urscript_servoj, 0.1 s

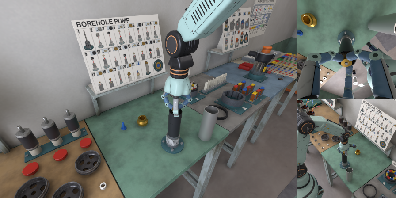R joints 3 9 119 0 45 167, 385 -20 989, -1 0 -100, -98 -18 1, 18, tips 0 -17 131, 15 0 131, -12 15 132. Torso joints 269. Base. Camera 75 308 1336, 70 -46 -55, -57 -82 -3
servoj([0.0475, 0.1516, 2.0725, 0.0044, 0.7807, 2.9110])
rq_move(222)
set_thumb([0.000, -0.017, 0.131])
set_index([0.015, 0.000, 0.131])
set_middle([-0.012, 0.015, 0.132])
set_torso([0.269])
set_base([0.000, 0.000, 0.0000])

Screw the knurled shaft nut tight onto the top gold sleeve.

servoj([0.0444, 0.1459, 2.0760, 0.0035, 0.7825, 2.8801])
rq_move(220)
set_thumb([0.000, -0.019, 0.131])
set_index([0.017, 0.001, 0.131])
set_middle([-0.014, 0.015, 0.132])
set_base([0.000, 0.000, 0.0001])
